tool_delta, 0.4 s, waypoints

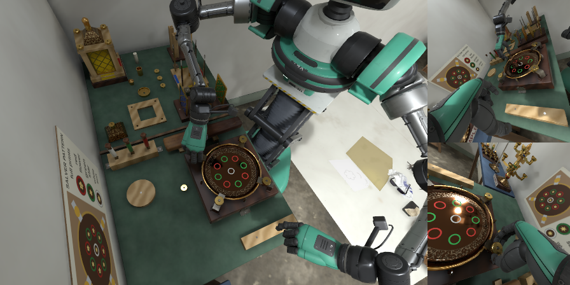R 0 706 358, 0 100 1, -19 1 -98, 22, tips 14 29 124, 24 65 125, 6 66 125, -10 40 61, -21 39 55. L 263 627 73, -16 98 9, 84 18 -51, 48, tips 15 -4 125, 15 -89 125, 6 -44 74, -9 -40 66, -21 -39 59. Base. Camera 805, 7 86 50, 100 -8 0

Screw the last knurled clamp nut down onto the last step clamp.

R501500499500500527484t506526490i498484495m499487495r500501496l500501497 L500500500500500500499t500500500i500500500m500500500r500500500l500500501 B500500500
